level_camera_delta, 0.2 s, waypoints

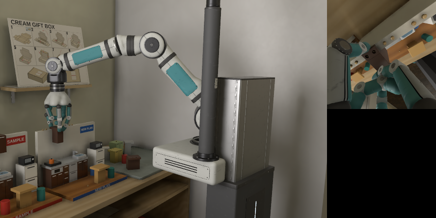R -426 283 1384, 3 100 -1, 84 -3 -55, 37, tips 0 -47 146, -13 4 121, 8 14 150, -8 14 150, 20 7 93. Base. Camera 534, 0 14 99, 100 -3 0

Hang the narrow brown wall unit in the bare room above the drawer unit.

R500500500500500500499t500486499i499501498m504506500r496506500l500500501 B500500500
